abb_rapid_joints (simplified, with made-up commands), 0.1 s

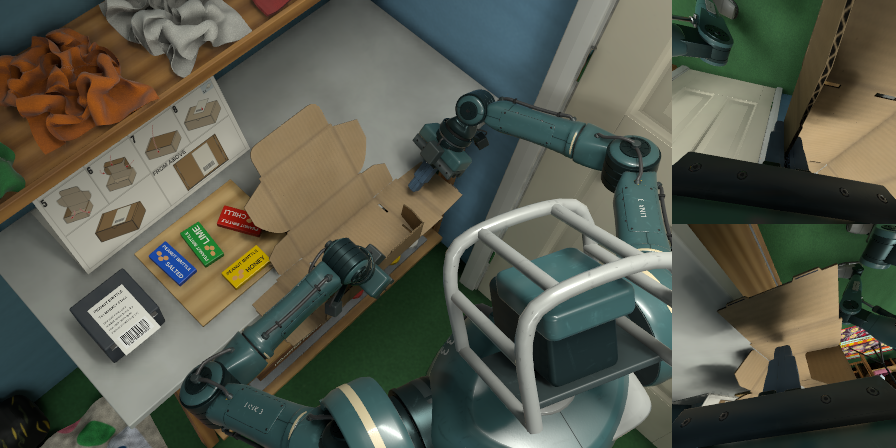R joints 74 39 -90 70 116 -66 -79, 532 -159 38, -9 55 -83, -99 -16 0, 0. L joints 48 31 -68 114 55 -76 1, 392 9 33, 14 -40 -91, 95 32 1, 3. Torso joints 339. Base. Camera -104 370 1360, 41 -23 -88, -43 -90 3
T_ROB_R: MoveAbsJ [74.2,39.3,-90.2,70.2,115.6,-66.0,-78.9], v10, fine, tool0;
T_ROB_R: g_MoveTo 0.0;
T_ROB_L: MoveAbsJ [47.7,30.5,-68.3,113.9,55.0,-76.3,1.4], v10, fine, tool0;
T_ROB_L: g_MoveTo 2.8;
Set_torso [339.2];
Set_base [0.0,0.0,0.0];

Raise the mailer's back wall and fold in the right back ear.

T_ROB_R: MoveAbsJ [71.1,36.4,-86.9,58.7,122.8,-63.8,-83.2], v500, fine, tool0;
T_ROB_R: g_MoveTo 0.1;
T_ROB_L: MoveAbsJ [47.6,30.6,-68.2,113.7,55.3,-76.0,1.1], v10, fine, tool0;
T_ROB_L: g_MoveTo 0.0;
